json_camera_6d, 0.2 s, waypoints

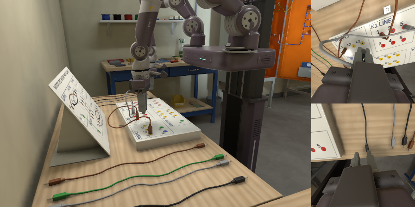R -35 -102 1292, -3 95 30, -42 -28 86, 24. L -51 17 828, 4 95 32, 19 -32 93, 12. Base. Camera 1210, -3 -95 -31
{"right": {"position": [-0.035, -0.102, 1.292], "rotation": [-0.909, 0.101, -0.405, -0.417, -0.282, 0.864], "gripper": 0.024}, "left": {"position": [-0.051, 0.017, 0.828], "rotation": [-0.981, -0.025, 0.192, 0.190, -0.318, 0.929], "gripper": 0.012}, "base": [0.000, 0.000, 0.000]}

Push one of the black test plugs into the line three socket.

{"right": {"position": [-0.035, -0.082, 1.310], "rotation": [-0.935, 0.136, -0.327, -0.353, -0.288, 0.890], "gripper": 0.024}, "left": {"position": [-0.050, 0.029, 0.830], "rotation": [-0.981, -0.027, 0.191, 0.190, -0.310, 0.932], "gripper": 0.000}, "base": [0.000, 0.000, 0.000]}
